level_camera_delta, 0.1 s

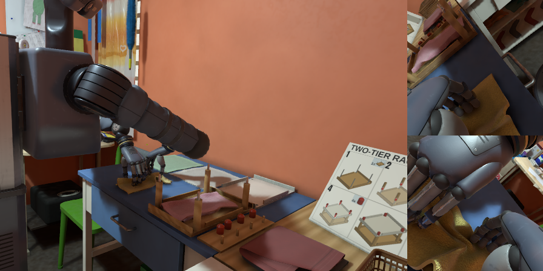R -187 406 1214, -3 100 1, -94 -3 33, 46, tips 15 17 124, 21 77 125, 4 77 125, -13 78 122, -28 80 109. L -264 408 1123, 1 100 -1, -71 1 70, 46, tips 15 -16 124, 21 -77 125, 4 -77 125, -13 -78 122, -28 -80 109. Base. Camera 432, 1 18 98, 100 -7 0

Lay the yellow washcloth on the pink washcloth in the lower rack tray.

R500502501500500500501t500500500i500499500m500501500r500500500l500500500 L500503500500500500501t500500500i500501500m500500500r500499500l500499500 B500500500
